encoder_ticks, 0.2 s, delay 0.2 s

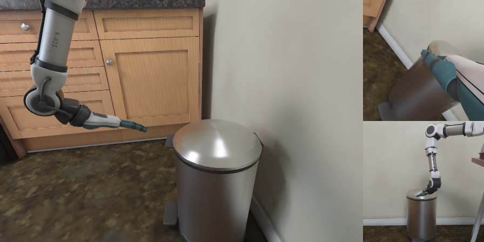R joints 29 85 18 114 37 -70 -8, 708 -271 491, 3 -13 -99, 55 -82 13, 29, tips 56 104 74, 26 142 99, 5 153 102, -18 145 97. Camera 213 -504 805, 90 2 -43, 0 -100 -3
2377,3021,2248,3342,2469,1254,1957,29,56,104,74,26,142,99,5,153,102,-18,145,97

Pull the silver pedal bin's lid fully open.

2332,3121,2324,3136,2675,1223,1935,30,56,103,75,27,145,95,5,153,102,-18,145,97
